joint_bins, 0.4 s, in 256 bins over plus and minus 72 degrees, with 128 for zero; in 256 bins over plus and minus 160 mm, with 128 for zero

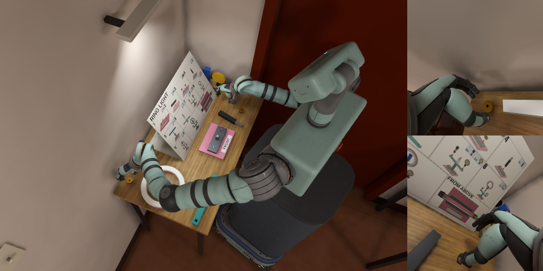R joints 13 18 -20 97 24 -78 52, 472 -196 66, 1 0 -100, 100 -4 1, 59, tips 13 3 104, 20 75 105, 5 75 106. L joints 44 46 -59 66 52 -84 126, 537 402 60, 0 0 -100, -47 -88 0, 41, tips 13 -13 104, 20 -66 105, 5 -66 105. Torso joints 343. Base. Camera -49 609 1364, 31 -38 -87, -77 -64 1

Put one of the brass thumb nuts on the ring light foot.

128 128 128 128 128 128 128 190 128 128 128 128 128 128 128 128 128 128 123 127 116 125 135 125 131 128 128 128 128 128 128 128 128 128 128 128 128 128
